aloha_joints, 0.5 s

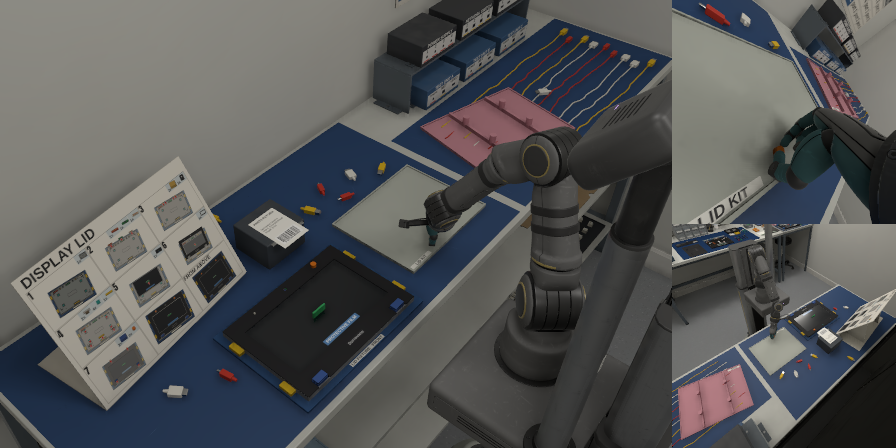R joints 49 19 35 132 -89 34 120, 410 -164 9, 0 0 -100, 50 -86 0, 3, tips 14 27 90, 15 48 91, 6 37 56. Torso joints 538. Base. Camera -203 887 1169, 48 -55 -68, -76 -65 0
[0.862, 0.324, 0.613, 2.311, -1.550, 0.591, 2.102, 0.04, 0.014, 0.027, 0.090, 0.015, 0.048, 0.091, 0.006, 0.037, 0.056, 0.538, 0.000, 0.000, 0.000]

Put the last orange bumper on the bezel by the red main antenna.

[0.858, 0.214, 0.682, 2.314, -1.354, 0.577, 1.929, 0.01, 0.014, 0.029, 0.089, 0.015, 0.045, 0.090, 0.006, 0.037, 0.056, 0.538, 0.000, 0.000, 0.000]
